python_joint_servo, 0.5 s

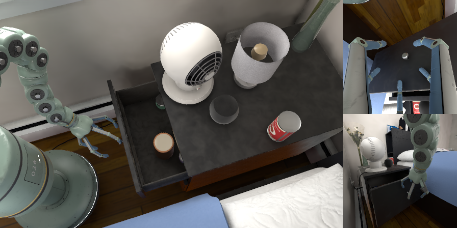R joints -45 26 -7 33 44 -15 12, 373 105 189, 48 -23 -85, 87 23 43, 128, tips 0 -71 191, 67 -22 191, 41 57 191, -41 57 191, -67 -22 192. Torso joints 47. Camera 577 -292 1373, 8 36 -93, 98 -20 0
arm.servo_j([-0.786, 0.450, -0.120, 0.580, 0.777, -0.253, 0.209])
arm.gripper.move(0.128)
arm.move_thumb(0.000, -0.071, 0.191)
arm.move_index(0.067, -0.022, 0.191)
arm.move_middle(0.041, 0.057, 0.191)
arm.move_ring(-0.041, 0.057, 0.191)
arm.move_little(-0.067, -0.022, 0.192)
torso.move(0.047)

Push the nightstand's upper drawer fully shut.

arm.servo_j([-0.645, 0.447, -0.160, 0.560, 0.738, -0.248, 0.148])
arm.gripper.move(0.130)
arm.move_index(0.068, -0.021, 0.191)
arm.move_middle(0.042, 0.058, 0.192)
arm.move_ring(-0.042, 0.057, 0.191)
